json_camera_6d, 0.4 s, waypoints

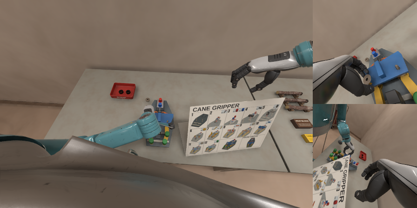R 317 -64 412, 0 53 85, -89 -38 24, 44, tips 15 17 124, 24 76 125, 7 76 125. L -30 80 605, 0 51 86, 19 84 -50, 35, tips 15 -22 125, 24 -72 125, 7 -72 125. Base. Head 16 57. Camera 1425, 0 -54 -84
{"right": {"position": [0.317, -0.064, 0.412], "rotation": [-0.452, 0.754, -0.477, -0.892, -0.382, 0.241], "gripper": 0.044, "thumb": [0.015, 0.017, 0.124], "index": [0.024, 0.076, 0.125], "middle": [0.007, 0.076, 0.125]}, "left": {"position": [-0.030, 0.080, 0.605], "rotation": [0.981, -0.165, 0.099, 0.192, 0.844, -0.500], "gripper": 0.035, "thumb": [0.015, -0.022, 0.125], "index": [0.024, -0.072, 0.125], "middle": [0.007, -0.072, 0.125]}, "base": [0.000, 0.000, 0.000], "head": [0.278, 1.001]}

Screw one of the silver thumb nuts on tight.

{"right": {"position": [0.317, -0.064, 0.412], "rotation": [-0.452, 0.754, -0.477, -0.892, -0.382, 0.241], "gripper": 0.044, "thumb": [0.015, 0.017, 0.124], "index": [0.024, 0.076, 0.125], "middle": [0.007, 0.077, 0.125]}, "left": {"position": [-0.031, 0.080, 0.605], "rotation": [0.982, -0.160, 0.101, 0.189, 0.846, -0.499], "gripper": 0.024, "thumb": [0.015, -0.029, 0.125], "index": [0.024, -0.068, 0.126], "middle": [0.007, -0.067, 0.125]}, "base": [0.000, 0.000, 0.000], "head": [0.278, 1.001]}
